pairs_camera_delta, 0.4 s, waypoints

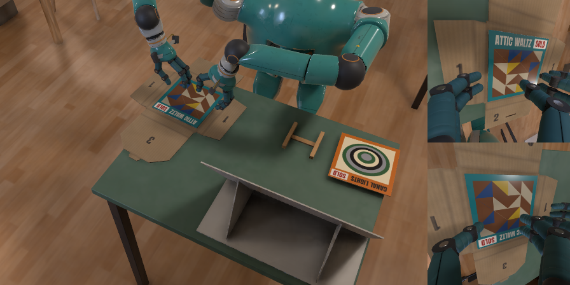R -127 -203 1461, 32 74 60, 80 13 -59, 62, tips 0 -35 145, 12 44 147, -12 44 147. L -10 -147 1414, -32 44 84, -80 -60 2, 65, tips 0 45 146, 12 -38 146, -12 -35 146. Base. Camera 1075, 0 -63 -78

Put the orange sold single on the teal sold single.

R: position x=+121 y=+33 z=-62 rotation rx=-0.1 ry=-1.2 rz=-1.3 grip=+10 thumb thumb_x=+0 thumb_y=-10 thumb_z=+0 index index_x=+0 index_y=+0 index_z=+0 middle middle_x=+0 middle_y=+1 middle_z=+0 | L: position x=+125 y=+30 z=-59 rotation rx=+0.0 ry=-1.3 rz=-1.5 grip=+8 thumb thumb_x=+0 thumb_y=+0 thumb_z=-1 index index_x=+0 index_y=-7 index_z=+1 middle middle_x=+0 middle_y=-9 middle_z=+1 | base forward=+0 left=+0 turn_left=+0.0
